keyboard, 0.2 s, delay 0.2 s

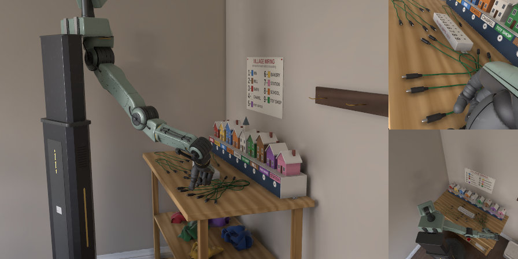R -5 569 1808, -28 95 14, 43 0 90, 14, tips 22 33 129, 23 80 131, 8 52 89, -13 48 80. Base. Camera 613, 0 17 99, 100 2 0

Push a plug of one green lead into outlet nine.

> a5 f18 w13 q1 z5
